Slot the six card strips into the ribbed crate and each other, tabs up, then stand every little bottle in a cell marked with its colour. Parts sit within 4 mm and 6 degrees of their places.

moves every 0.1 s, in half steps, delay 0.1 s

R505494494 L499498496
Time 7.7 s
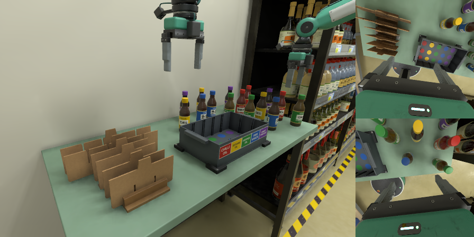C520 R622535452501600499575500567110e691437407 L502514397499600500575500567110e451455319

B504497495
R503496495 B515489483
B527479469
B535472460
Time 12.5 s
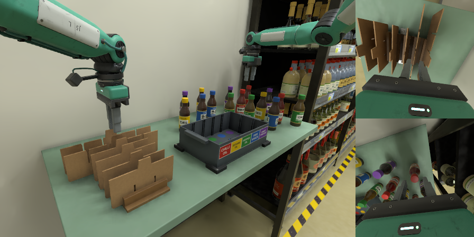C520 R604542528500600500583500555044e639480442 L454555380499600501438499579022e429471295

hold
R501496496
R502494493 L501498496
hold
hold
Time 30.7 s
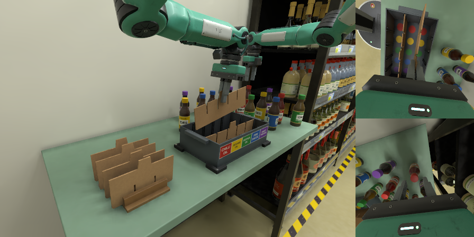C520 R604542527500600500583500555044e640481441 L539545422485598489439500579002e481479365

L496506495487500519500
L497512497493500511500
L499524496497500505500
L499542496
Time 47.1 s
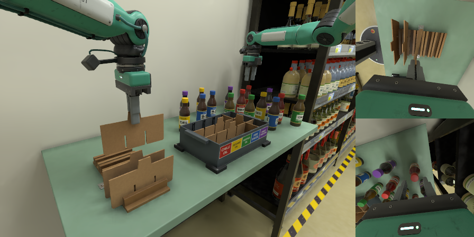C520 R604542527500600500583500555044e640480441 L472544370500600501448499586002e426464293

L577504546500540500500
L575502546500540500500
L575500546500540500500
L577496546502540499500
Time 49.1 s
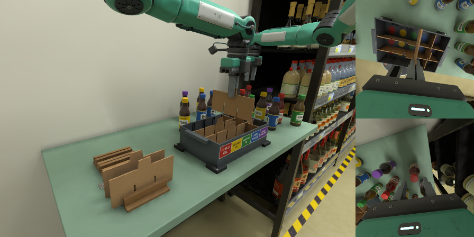C520 R604542527500600500583500555044e640480441 L548539421499600500577500564002e474468367

hold
hold
hold
hold
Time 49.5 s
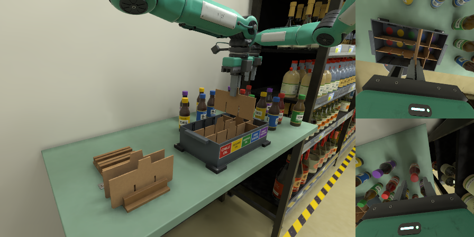C520 R604542527500600500583500555044e640481441 L549539421499600500579500562002e475467368

L502530499
L500556500
L499560498
L499544498
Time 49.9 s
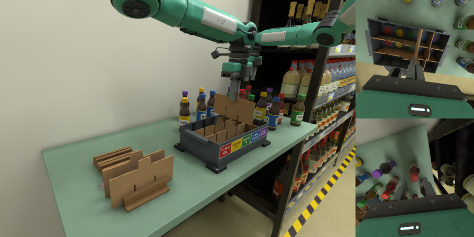C520 R604542527500600500583500555044e640480441 L549545422499600500579501562002e477470367

L501552498500500500500
L501566496
L501574498
L499572498
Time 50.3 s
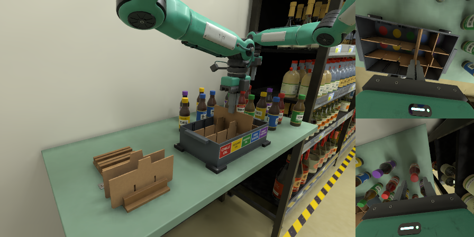C520 R604542527500600500583500555044e640480441 L549557422499600500579501562002e480476366

L499550498
L501528496
hold
L501502498
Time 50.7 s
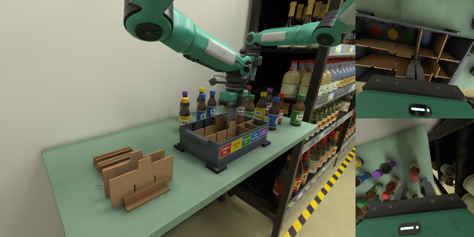C520 R604542527500600500583500555044e640480441 L549568422499600500579501562002e484481365

hold
hold
L499502498502500499520
hold
hold
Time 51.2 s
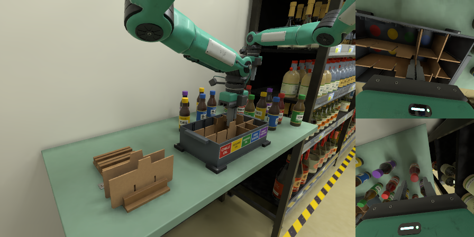C520 R604542527500600500583500555044e640480441 L549568422499600500579501562008e484481365

hold
L499480496
L499452496500500500500
L494424494500498500500
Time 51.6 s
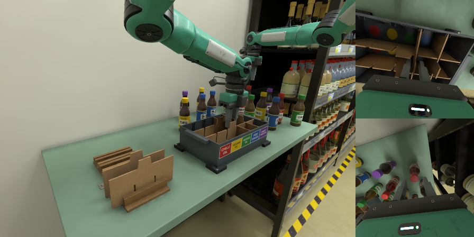C520 R604542527500600500583500555044e640481441 L549568422499600500579500562022e483481365

L486406488500492500500
L469414474500482500500
L449442457500470500500
L435476444498464501500e432502454
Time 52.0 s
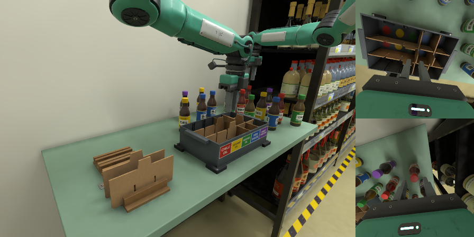C520 R604542527500600500583500555044e640480441 L546551420499600500575500567022e475473365

L429496440498460501500
L431506439500460500500
L432508441500460500500
L433508443500460500500
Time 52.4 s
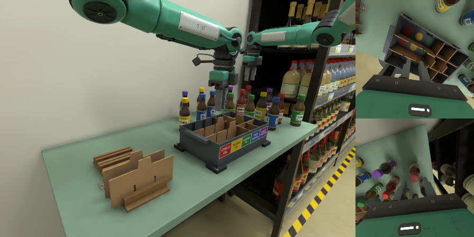C520 R604542527500600500583500555044e640480441 L533548408499600500554500584022e460474354

L433508443500460500500
L431506444500462500500
L430506442498462501500
L432506441498460501500
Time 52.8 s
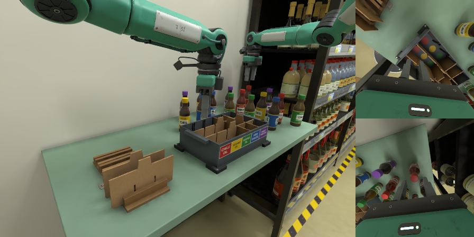C520 R604542527500600500583500555044e640480441 L519550396500600501528500596022e448475340

L432508441500460500500
L433508443500460500500
L431508444500460500500
L433508443500460500500
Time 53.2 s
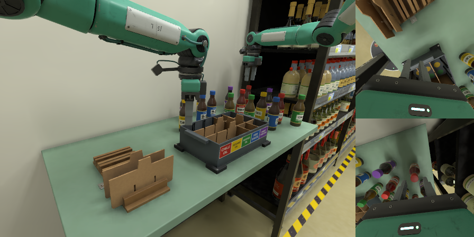C520 R604542527500600500583500555044e640480441 L505552385500600500499500600022e439475324

L430506442500460500500
L432506441500462500500
L433508443500462500500
L433508443500460500500
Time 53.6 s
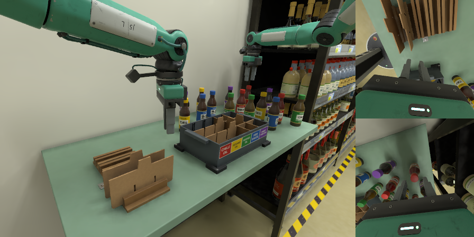C520 R604542527500600500583500555044e640480441 L491553373500600500471500596022e432473306

L433508443500460500500
L438506448500464500500
L447506456500470500500
L464502469501478502500
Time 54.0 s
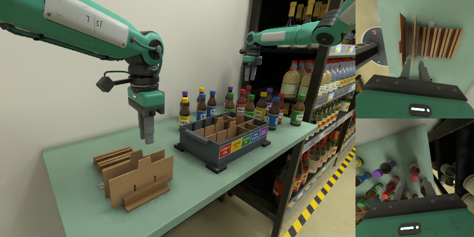C520 R604542527500600500583500555044e640480441 L477555362500600500446500584022e428470289

L482500482
hold
hold
hold
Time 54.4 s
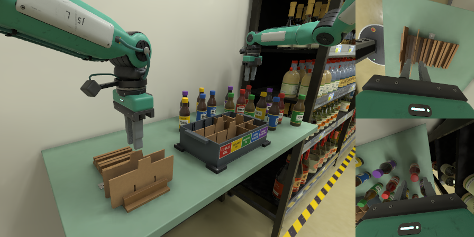C520 R604542527500600500583500555044e640480441 L472555357499600500438499578022e428468283

L502532499
L502562499e510526518
L501562498e510524518
L499538498
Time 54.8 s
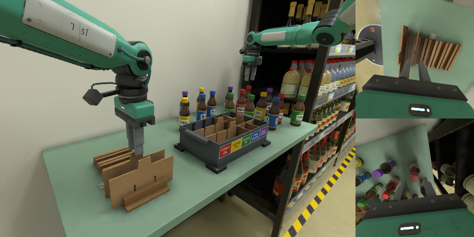C520 R604542527500600500583500555044e640480441 L472562358499600500438499579022e429471284

L499518498
hold
L501498498
L501498498500502500478
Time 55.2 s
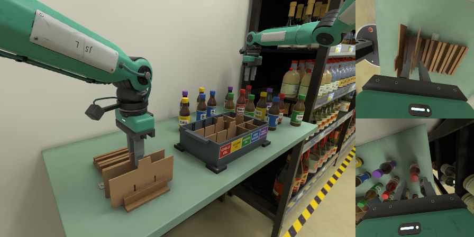C520 R604542527500600500583500555044e640480441 L472567358499600500438499579022e430473285

hold
L499500498500500500500
hold
hold
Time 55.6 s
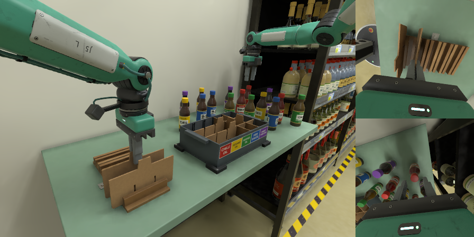C520 R604542527500600500583500555044e640480441 L472567358499600500439499579002e430473286

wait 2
L499468498
L499436498
L502406501500502500500
L510396505500508500500
